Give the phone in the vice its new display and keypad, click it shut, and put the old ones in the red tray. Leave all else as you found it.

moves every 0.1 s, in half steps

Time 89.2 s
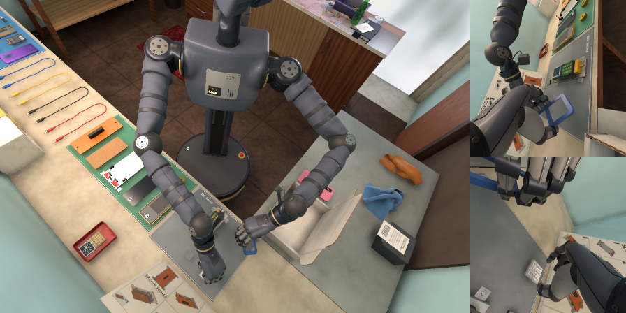C560 R505726261473591468577500436029t515516624i515578625m507544574r490540566l479539560e448671352 L539717290490591459599513505042t515481624i521424626m503424625r487426621l473429609e620668368

hold
hold
hold
R497514499t500497500i500502500
R497528499
R500532500
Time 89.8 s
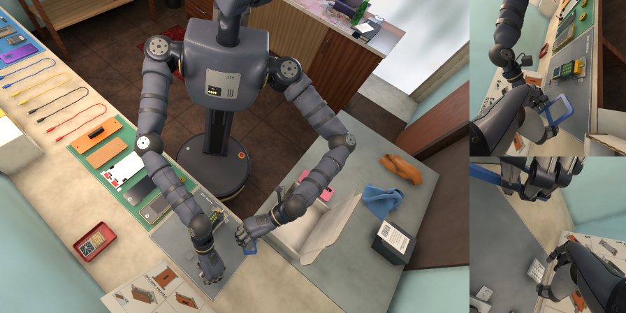C560 R505729261473591468576500435032t515514624i515579625m507544574r490540566l479539560e449673353 L539717290490591459599513505042t515481624i521424626m503424625r487426621l473429609e620668368

R499528498
R497518499
R498510501
hold
hold
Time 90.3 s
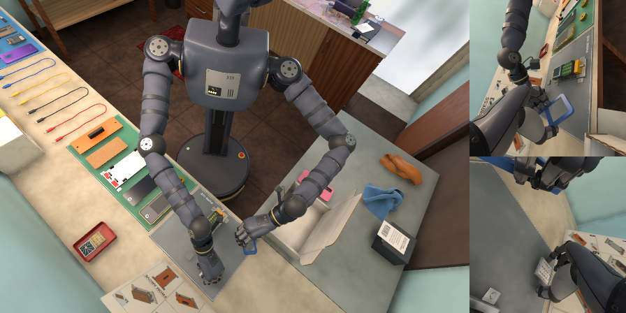C560 R504733261473591468576500435033t515514624i515580625m507544574r490540566l479539560e451675353 L539717290490591459599513505042t515481624i521424626m503424625r487426621l473429609e620668368

hold
Rt500506500i500495500
hold
Ri500495500
Rt500504500i500495500
Rt500503500i500495500
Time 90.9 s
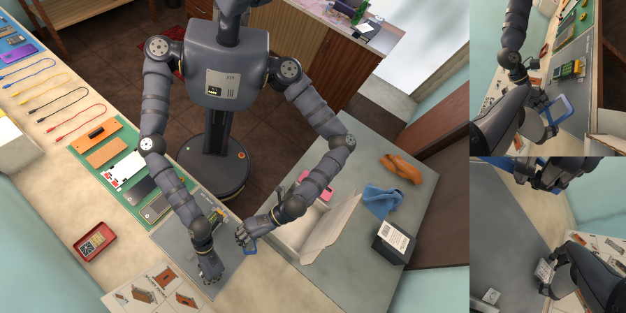C560 R504733261473591468576500435024t515519624i515574626m507544574r490540566l479539560e451675353 L539717290490591459599513505042t515481624i521424626m503424625r487426621l473429609e620668368

R500500500t500503500i500495500
Rt500501500i500497500
Rt501506499i501494498m500500499r500500499l500501498
Rt501511498i501490497m500500497r500500497l501500497
Ri501489498l501501497
R500498500t501512498i501489498m500500497r500500497l501501497
